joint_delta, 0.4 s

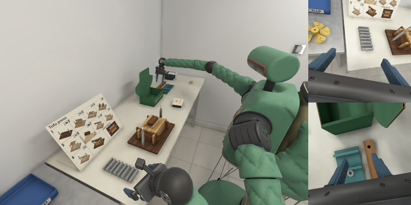R joints 94 46 -96 58 -63 88 -88, 961 -465 118, -7 38 -92, 99 16 -1, 56. L joints -41 47 81 139 -87 84 3, 376 611 233, 73 -16 -67, -15 -99 8, 110. Torso joints 547. Base. Camera 139 871 753, 48 -72 -50, -83 -55 0

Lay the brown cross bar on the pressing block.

R486443505348496533413500 L500499501500501501499500 B500500500
